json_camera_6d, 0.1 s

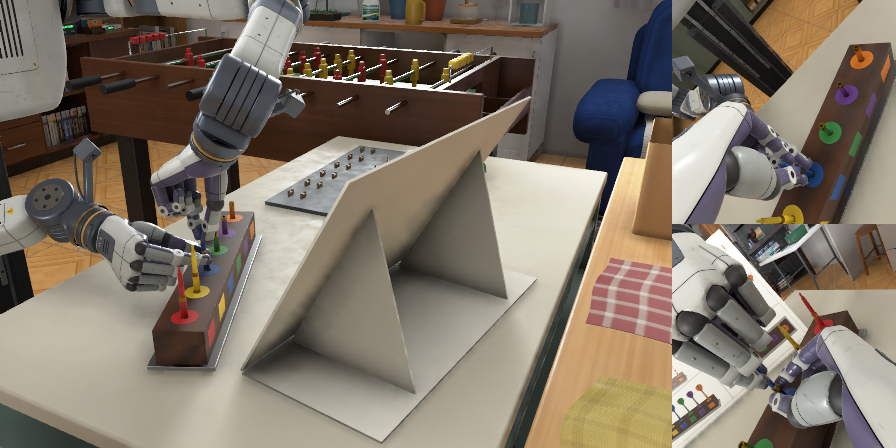R -180 43 851, 95 18 27, 19 39 -90, 0, tips 15 37 124, 16 56 125, 7 44 64, -10 42 58, -21 41 52. L -176 11 838, -1 92 39, 78 25 -58, 0, tips 16 -39 125, 17 -55 125, 7 -45 65, -10 -42 58, -22 -41 53. Base. Camera 448, 0 -92 -40
{"right": {"position": [-0.180, 0.043, 0.851], "rotation": [0.266, -0.905, -0.332, 0.185, 0.386, -0.904], "gripper": 0.000, "thumb": [0.015, 0.037, 0.124], "index": [0.016, 0.056, 0.125], "middle": [0.007, 0.044, 0.064], "ring": [-0.010, 0.042, 0.058], "little": [-0.021, 0.041, 0.052]}, "left": {"position": [-0.176, 0.011, 0.838], "rotation": [0.631, -0.296, 0.717, 0.776, 0.248, -0.580], "gripper": 0.000, "thumb": [0.016, -0.039, 0.125], "index": [0.017, -0.055, 0.125], "middle": [0.007, -0.045, 0.065], "ring": [-0.010, -0.042, 0.058], "little": [-0.022, -0.041, 0.053]}, "base": [0.000, 0.000, 0.000]}

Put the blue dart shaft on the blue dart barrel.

{"right": {"position": [-0.179, 0.043, 0.850], "rotation": [0.267, -0.905, -0.331, 0.186, 0.386, -0.904], "gripper": 0.000, "thumb": [0.016, 0.044, 0.122], "index": [0.017, 0.050, 0.124], "middle": [0.007, 0.044, 0.064], "ring": [-0.010, 0.041, 0.058], "little": [-0.021, 0.041, 0.053]}, "left": {"position": [-0.176, 0.011, 0.838], "rotation": [0.928, -0.154, 0.340, 0.373, 0.360, -0.855], "gripper": 0.000, "thumb": [0.016, -0.047, 0.122], "index": [0.017, -0.051, 0.123], "middle": [0.007, -0.045, 0.065], "ring": [-0.010, -0.042, 0.058], "little": [-0.022, -0.042, 0.052]}, "base": [0.000, 0.000, 0.000]}
